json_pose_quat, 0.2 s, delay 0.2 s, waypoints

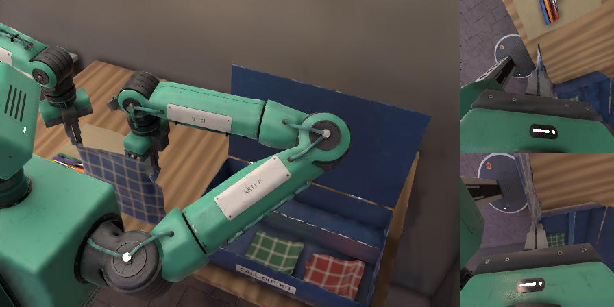R 329 -105 303, 1 0 -100, 100 0 1, 2. L 330 121 303, 0 -1 -100, 83 -56 1, 3. Base. Camera -251 -576 1041, 65 31 -69, 43 -90 1
{"right": {"position": [0.329, -0.105, 0.303], "rotation": [0.003, 0.706, 0.708, 0.003], "gripper": 0.002}, "left": {"position": [0.330, 0.121, 0.303], "rotation": [0.005, 0.884, 0.467, -0.001], "gripper": 0.003}, "base": [0.000, 0.000, 0.000]}

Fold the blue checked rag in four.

{"right": {"position": [0.327, -0.105, 0.299], "rotation": [-0.004, 0.705, 0.709, 0.008], "gripper": 0.000}, "left": {"position": [0.327, 0.121, 0.300], "rotation": [0.003, 0.888, 0.459, 0.001], "gripper": 0.006}}
